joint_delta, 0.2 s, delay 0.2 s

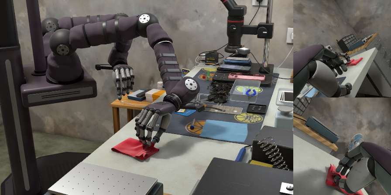R joints 14 69 -66 89 -34 54 133, 215 -782 28, -52 -32 -79, -70 -37 61, 8, tips 15 31 139, 21 54 140, 4 54 140, -12 52 135, -28 56 121. L joints -8 90 64 106 24 -12 -107, 225 -434 75, -17 -65 -74, 9 74 -67, 30, tips 15 -20 140, 21 -65 141, 4 -65 141, -13 -65 136, -27 -68 121. Torso joints 429. Camera -153 -1778 564, 32 88 -34, 94 -35 -3

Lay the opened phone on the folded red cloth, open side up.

R473483501514503505493522t500488500i500511500m500511500r500513501l500511500 Lt500499500i500500500m500500500r500500500l500500500
